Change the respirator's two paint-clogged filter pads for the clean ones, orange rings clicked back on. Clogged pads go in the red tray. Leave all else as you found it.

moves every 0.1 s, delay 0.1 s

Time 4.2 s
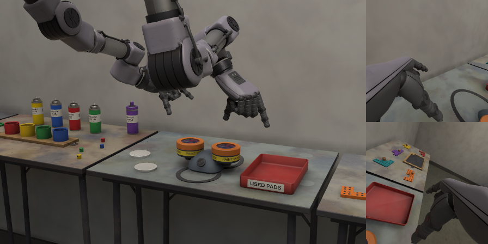C514 R538578556506599513578504438072t515488623i526605625m505544574r489540566l473538559e493533485 L493586647556580480442521421072t515512623i526395625m505456574r489460566l473462559e415515578

L492475489481506504500
L499467491489509504500
L503462492494511504500
L503464494497512504500
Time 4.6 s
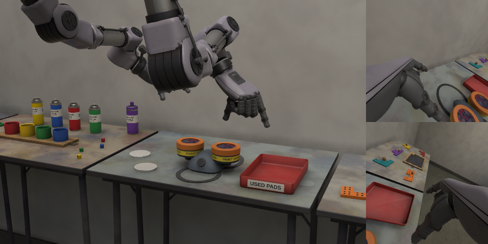C514 R538578556506599513578504438072t515488623i526605625m505544574r489540566l473538559e493533485 L490575642549576457434500425072t515512623i526395625m505456574r489460566l473462559e413516577

L502467494499511504500
L501474495499508503500
L500480496499506503500
L499486497499505502500
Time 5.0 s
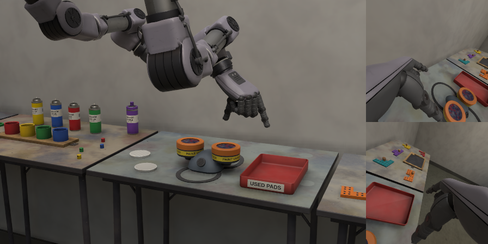C514 R538578556506599513578504438072t515488623i526605625m505544574r489540566l473538559e493533485 L490563639539577450425494434072t515512623i526395625m505456574r489460566l473462559e416515577

L499492499500503501500
L500497499
hold
hold
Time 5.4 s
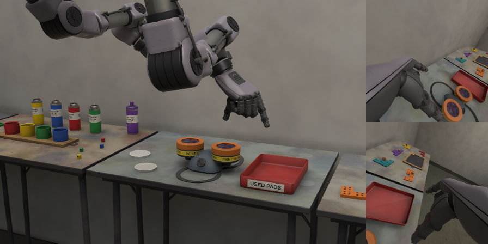C514 R537578556506599513578504438072t515488623i526605625m505544574r489540566l473538559e493533485 L489560639536578448423493437072t515512623i526395625m505456574r489460566l473462559e417514577

L500500500
hold
R501500500
R504500502502500498500
R507500503503500496500
R511500505505500494500
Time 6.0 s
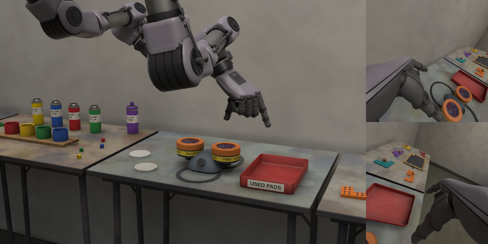C514 R539578556508599515578503438072t515488623i526605625m505544574r489540566l473538559e494533485 L490560639536578448423493437072t515512623i526395625m505456574r489460566l473462559e417514577

R515499507507500492500
R518498509509500490500
R520497510511500489500
R523495512513499487500
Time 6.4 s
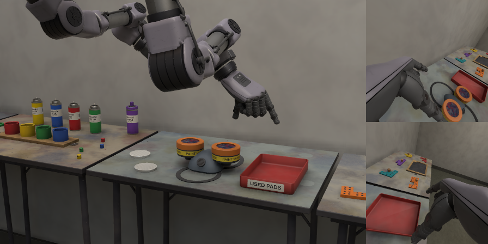C514 R545578560519595525579500438072t515488623i526605625m505544574r489540566l473538559e494533483 L490560639536578448423493437072t515512623i526395625m505456574r489460566l473462559e417514577

R524493514515498486500
R525491516517497485500
R523489517519495485500
R521486519521493485500
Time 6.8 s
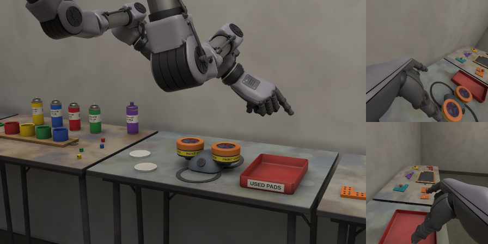C514 R556574566535582545580498441072t515488623i526605625m505544574r489540566l473538559e496532481 L490560639536578448423493437072t515512623i526395625m505456574r489460566l473462559e417514577

R519484521522491486500
R515483523524489487500
R509482523524487488500
R502481522525484490500
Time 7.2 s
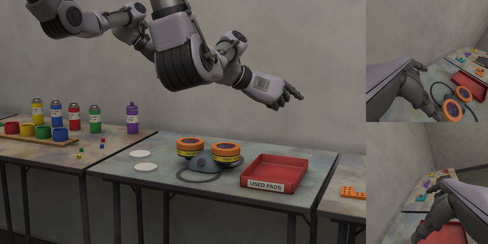C514 R563567576541556572587499451072t515488623i526605625m505544574r489540566l473538559e498531476 L490560639536578448423493437072t515512623i526395625m505456574r489460566l473462559e417514577

R495481522524480492500
R488481524523477494500
R481478528520474494500
R473473535518471491500
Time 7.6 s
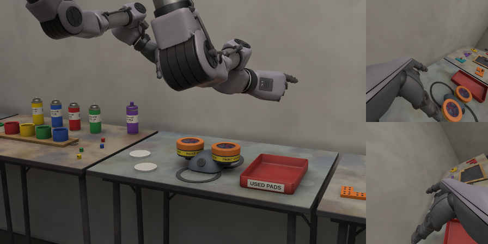C514 R560558587521525594597501478072t515488623i526605625m505544574r489540566l473538559e500530472 L490560639536578448423493437072t515512623i526395625m505456574r489460566l473462559e417514577

R466468543514469486500
R459465550510467481500
R453465554506467477500
R449469553502467474500
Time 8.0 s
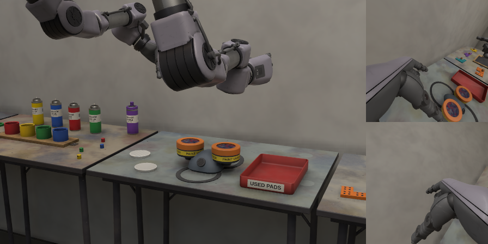C514 R544544605481508598596481520072t515488623i526605625m505544574r489540566l473538559e499531477 L490560639536578448423493437072t515512623i526395625m505456574r489460566l473462559e417514577

R447477548498468473500
R447486543494469473500
R452494536491471474500
R458501529487473475500
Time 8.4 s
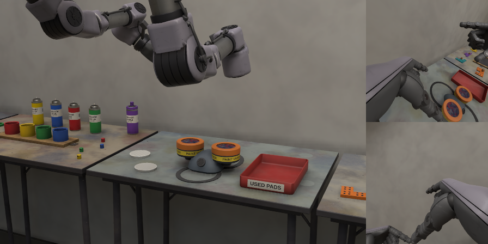C514 R522537623447525581566452558072t515488623i526605625m505544574r489540566l473538559e496533495 L490560639536578448423493437072t515512623i526395625m505456574r489460566l473462559e417514577

R464506523484475476500
R471509516482478478500
R478509510480481480500
R485508505479484481500
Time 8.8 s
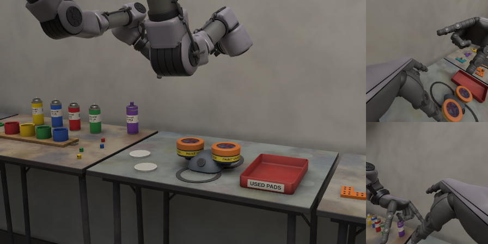C514 R507541630438559551526454585072t515488623i526605625m505544574r489540566l473538559e493531513 L490560639536578448423493437072t515512623i526395625m505456574r489460566l473462559e417514577

R491507501479487483500
R495505497478489484500
R498501494479491486500
R501498492480493487500
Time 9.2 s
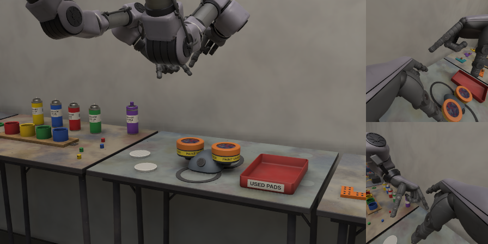C514 R504545629448583519501478598072t515488623i526605625m505544574r489540566l473538559e490526527 L490560639536578448423493437072t515512623i526395625m505456574r489460566l473462559e417514577

R503496490481495488500
R503493490482496490500
R503492490484497492500
R504491490486498493500
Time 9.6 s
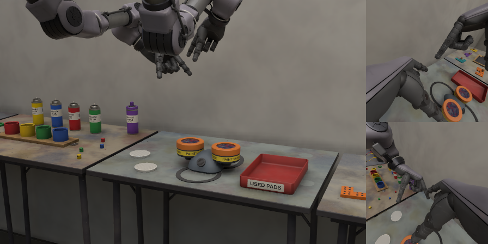C514 R506543624461592493493505600072t515488623i526605625m505544574r489540566l473538559e487521537 L490560639536578448423493437072t515512623i526395625m505456574r489460566l473462559e417514577

R503492491488499494500
R502492492490500495500
R501493494493500497500
R501496496495500498500
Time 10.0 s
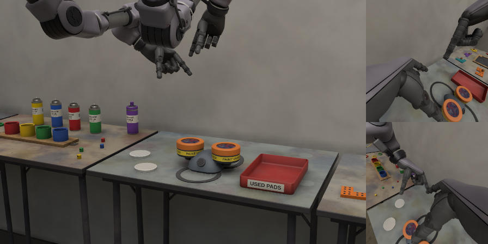C514 R507540620468592478494521598072t515488623i526605625m505544574r489540566l473538559e485517543 L490560639536578448423493437072t515512623i526395625m505456574r489460566l473462559e417514577

R501498498
hold
hold
hold
B497498498
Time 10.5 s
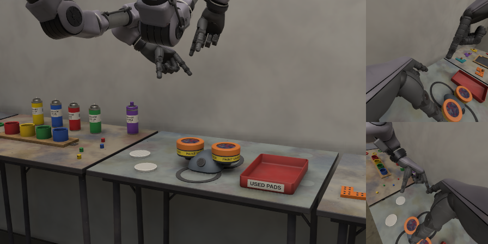C514 R507539619469592475494524597072t515488623i526605625m505544574r489540566l473538559e485516544 L490560639536578448423493437072t515512623i526395625m505456574r489460566l473462559e417514577

B486493491
B472485482
B461480476
B458478474
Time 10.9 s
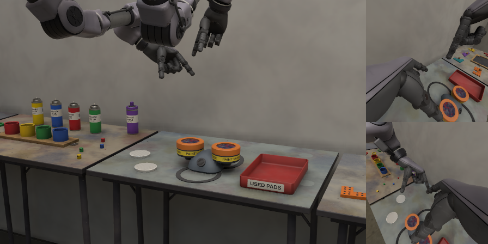C514 R510539611469592476496524597072t515488623i526605625m505544574r489540566l473538559e486516537 L493560632534578448421493439072t515512623i526395625m505456574r489460566l473462559e419514572

B462481477
B476488485
hold
hold
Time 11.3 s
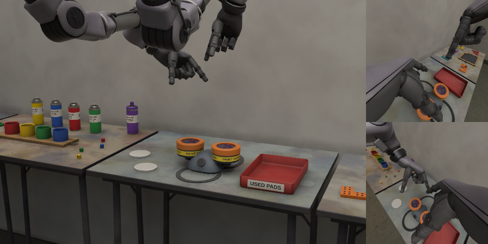C514 R517539587467592478502524597072t515488623i526605625m505544574r489540566l473538559e488516516 L501561609531578445418493444072t515512623i526395625m505456574r489460566l473462559e423514555

hold
hold
hold
hold
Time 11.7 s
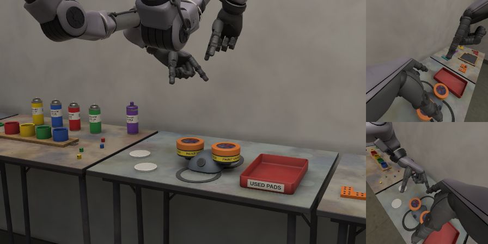C514 R517539588467592478502524597072t515488623i526605625m505544574r489540566l473538559e488516516 L501560610531578445418493444072t515512623i526395625m505456574r489460566l473462559e423514555

hold
R500503500e500503500 L500503500e500503500
R500509500e500509500 L500509500e500509500
R500516500e500516500 L500516500e500516500
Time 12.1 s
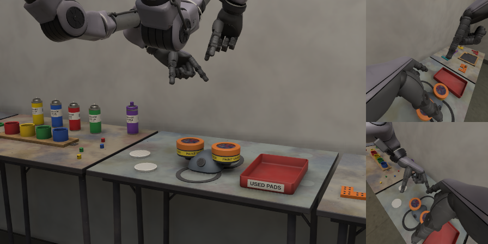C514 R517539588467592478502524597072t515488623i526605625m505544574r489540566l473538559e488516516 L501561610531578445418493444072t515512623i526395625m505456574r489460566l473462559e423514555

R500523499e500521499 L500522500e500521500
R500528500e500524498 L500527500e500522501
R500527500e500523499 L500527500e500522501
R500524500e500523500 L500525500e500522500
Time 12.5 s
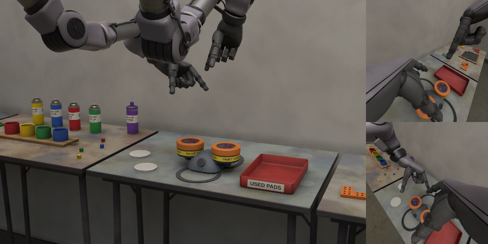C514 R517548588467592478502524597072t515488623i526605625m505544574r489540566l473538559e488524515 L501569610531578445418493444072t515512623i526395625m505456574r489460566l473462559e423521555

R500520500e500522500 L500521500e500522500
R500521500e500522500 L500521500e500522500
R500521500e500521500 L500521500e500522500
R500522500e500522500 L500522500e500522500
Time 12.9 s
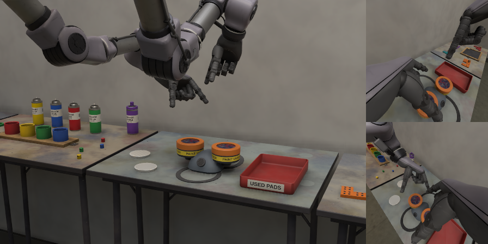C514 R517558588467592478502524597072t515488623i526605625m505544574r489540566l473538559e488533515 L501579610531578445418493444072t515512623i526395625m505456574r489460566l473462559e423531555

R500521500e500521500 L500521500e500521500
R500521500e500521500 L500521500e500522500
R500521500e500522500 L500521500e500522500
R500521500e500522500 L500521500e500522500
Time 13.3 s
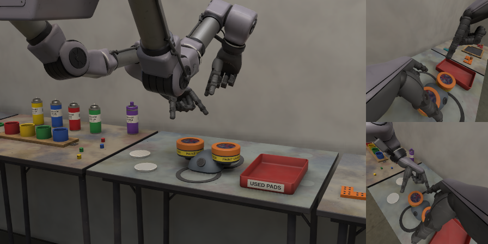C514 R517567588467592478502524597072t515488623i526605625m505544574r489540566l473538559e488542515 L501588610531578445418493444072t515512623i526395625m505456574r489460566l473462559e423539555

R500520500e500522501 L500520500e500523500
R500514500e500519502 L500514500e500521499
R500507500 L500508500e500513499
hold
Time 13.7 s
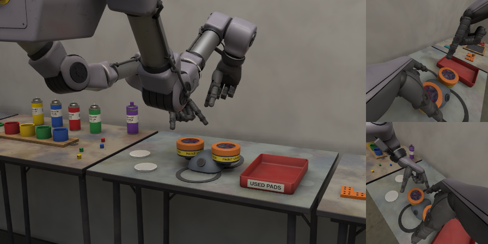C514 R517574588467592478502524597072t515488623i526605625m505544574r489540566l473538559e488551516 L501596610531578445418493444072t515512623i526395625m505456574r489460566l473462559e423548555

hold
hold
hold
R500509500t500501500i500499500
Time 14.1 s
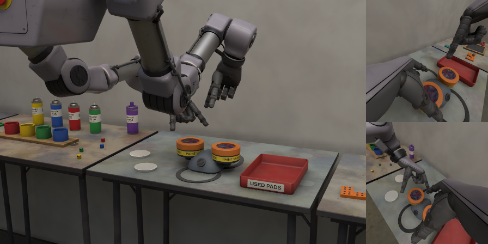C514 R517575588467592478502524597072t515488623i526605625m505544574r489540566l473538559e488552516 L501596610531578445418493444072t515512623i526395625m505456574r489460566l473462559e423549555

R501518501t500504501i500495501
R501529500t500519504i499481504m500500498r500500498l500500498
R501535500t500500501i500501500m500500501r500500499l500499500 L500500500
R500537500i500505499m500500501r500500501l500500501
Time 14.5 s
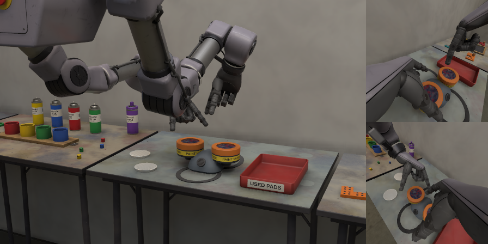C514 R517581588467592478502524597062t515494625i525598626m505544574r489540566l473538559e488553514 L501596610531578445418493444072t515512623i526395625m505456574r489460566l473462559e423549555

R500535500m500500501r500500501
R500528500
R500521500
R500511500
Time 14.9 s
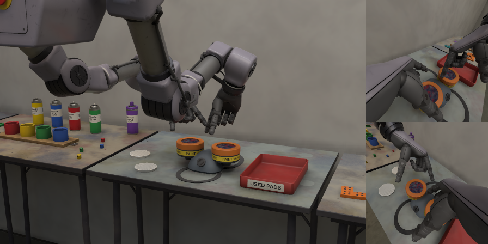C514 R517595588467592478502524597068t515490624i526603625m505544574r489540566l473538560e488555511 L501596610531578445418493444072t515512623i526395625m505456574r489460566l473462559e423549555

hold
hold
hold
R500509500 L500508500
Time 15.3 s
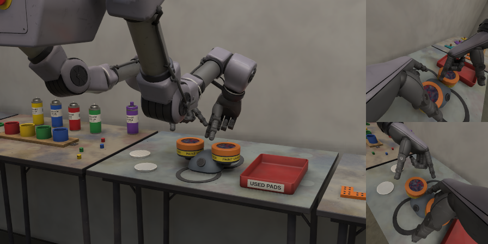C514 R518598588467592478502524597069t515490624i526603625m505544574r489540566l473538560e488555511 L501596610531578445418493444072t515512623i526395625m505456574r489460566l473462559e423549555

R501518500 L501516500
R501522499 L501522500
R501518500500500499500 L501523500
R500513500 L500520500
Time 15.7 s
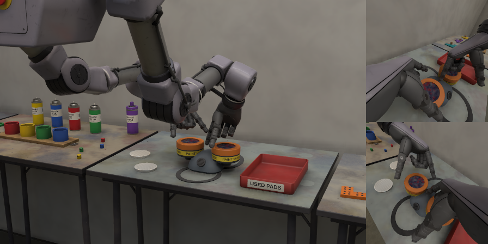C514 R518604588467592478502524597069t515490624i526603625m505544574r489540566l473538560e488556510 L502602610531578445418493444072t515512623i526395625m505456574r489460566l473462559e423549556

R500509500 L499515501
R500507500 L500509501
R500506500 L501507500
R500507500
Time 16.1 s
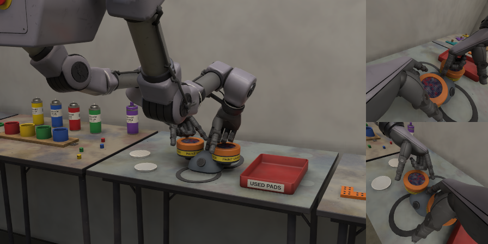C514 R518608589468592478502524597068t515490624i526602626m505544574r489540566l473538560e488556510 L501608610531578445418493444072t515512623i526395625m505456574r489460566l473462559e423547559

R500508499
R500509498i500503499
Ri501505498
Ri501506498
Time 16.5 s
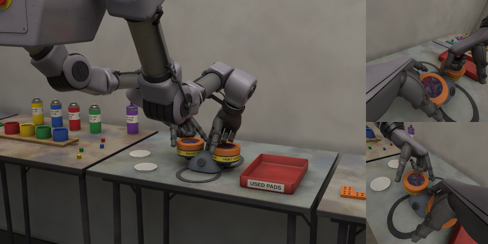C514 R518608589468593480502521598067t515490624i525599627m505544574r489540566l473538560e488556510 L502609610531578445418493444072t515512623i526395625m505456574r489460566l473462559e423547559

Ri501507498
Ri501508497 Lt500498501i500502501
Ri501509497 Lt500495501i499505501
Ri501509497 Lt500492501i499508501
Ri501510497 Lt500490501i499509500
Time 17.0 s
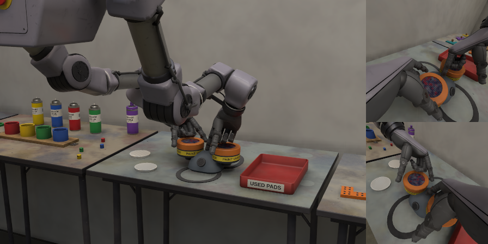C514 R518608589468593481502521598067t515490624i525600626m505544574r489540566l473538560e489556509 L502609610531578445418493444067t515510624i525399626m505456574r489460566l473462559e423547559

Ri501510496 L499500500t500489501i499510500
Ri501510496 Lt500498502i500502501
Ri501511496 Lt500495502i500505502m500500499r500500498l500500499
R499509499 L500498501t500495500i499510501m500500497r500500497l500500498
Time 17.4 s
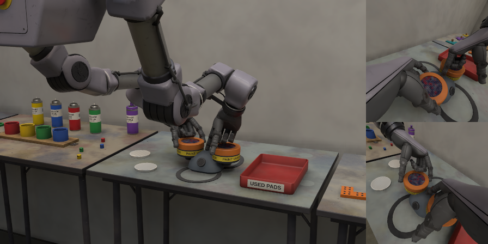C514 R518608589468593481502521598068t515490624i525600626m505544574r489540566l473538560e489556509 L501609610531578445418493444058t515504625i525405626m505456574r489460566l473462559e423547559

R499511498i501512496 L500497500t500492501i499511501r500500497l500500498
R499512498 L500495500t500491501i499511500m500500497r500500497l500500498
Ri501513495 L499493500t501490501i499511500m500500498r500499498
R499512498i501514495 L499491501t503490501i499513500m500500498r500499498l500499498
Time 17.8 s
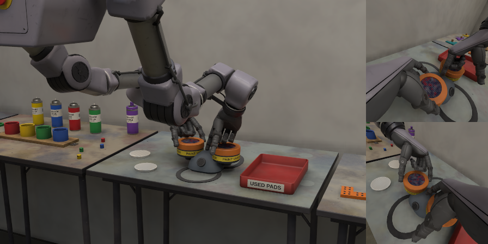C514 R518608589467593482501520598067t515490624i525600626m505544574r489540566l473538560e489556509 L502608610531578445418493444055t513502625i525407626m505456571r489460562l473462557e423547559

L499489501t504489502i499515501
Ri502515494 L499487502t505488502i499516501m500500498
L499489501t501487500i499511500r500500499
Ri502516494 L499493500t500490498i500508498
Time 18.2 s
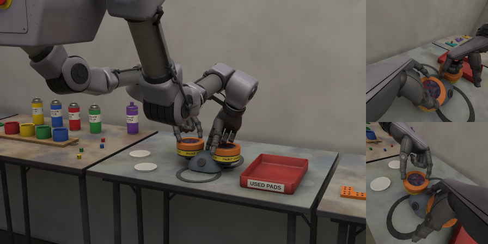C514 R518608589467593482501519598067t515490624i525600626m505544574r489540566l473538560e489556509 L502603610531578445418493444038t517491627i523421627m505456568r489459561l473461555e423548557

Ri502516494 Lt498506498i501490499m500500506r500501505l500501504
Ri502517493
hold
R499500501500500500500i502517493 Lt500504499
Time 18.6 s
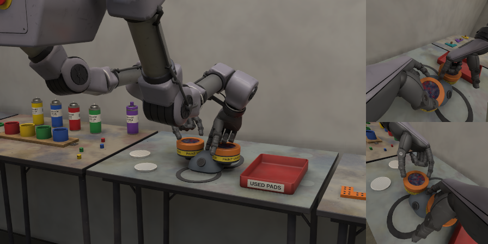C514 R518608589467593482501519598068t515490624i525601626m505544574r489540566l473538560e489556509 L502602609531578445418493444044t515494625i524414626m505457573r489460565l473462559e423549557

hold
Ri501507497
Ri499491504
Ri499487506
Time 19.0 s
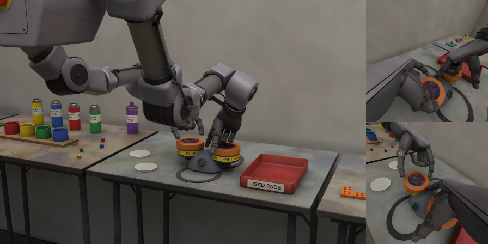C514 R518608589467593483501518598076t515490624i527616620m505544574r489540566l473538560e489557508 L501602610531578445418493444047t515496624i524412626m505456574r489460566l473462559e423549557

Li500499500
R500493500t500498499i500496501 Lt500504500i500495500
R500483500 Lt500508500i501492500
R494475503498500501500 Lt500510500i501490500
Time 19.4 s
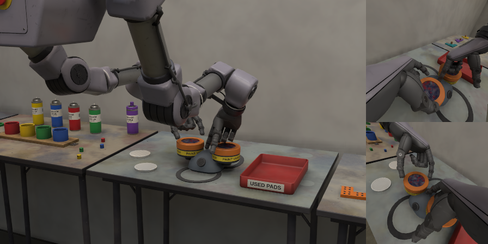C514 R518606589467593482501519598069t515489623i526602626m505544574r489540566l473538560e489557509 L501602610531578445418493444050t515498624i525409626m505456574r489460566l473462559e423549557

R486472508494499503500t500499500 Lt500511499i501490499
R478479513491499504500
R473489516489499505500
R478502512491499504500
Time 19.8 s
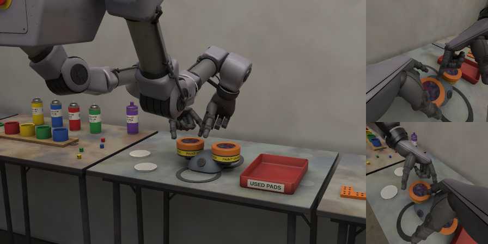C514 R512597593464590474499527596070t515487623i525601626m505544574r489540566l473538560e486553514 L501602610531578445418493444068t515510623i526398625m505456574r489460566l473462559e423549557

R488510507495499502500
R497513502
R499511500499500500500
R500509500 L500505500
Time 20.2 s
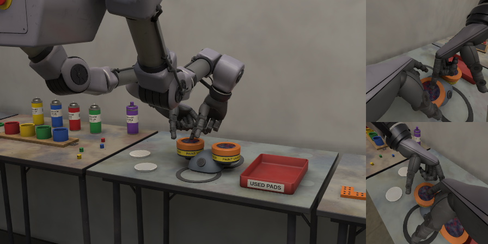C514 R507600595462587468497534594070t515488623i525600626m505544574r489540566l473538560e485549520 L501602610531578445418493444069t515510623i526397625m505456574r489460566l473462559e423549557

R500507500 L500511501
R501507499 L500514501
R500509498500500500500i501506498 L500512500
Ri501508497 L500509499
